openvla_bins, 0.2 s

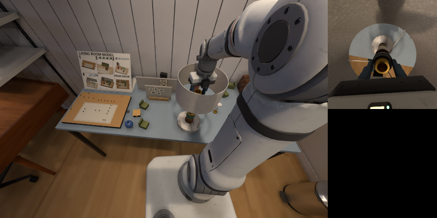R 171 -81 623, 0 59 80, 98 -15 12, 55. Base. Camera 752, 0 -60 -80

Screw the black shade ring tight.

128 128 128 128 129 129 113 128 128 128
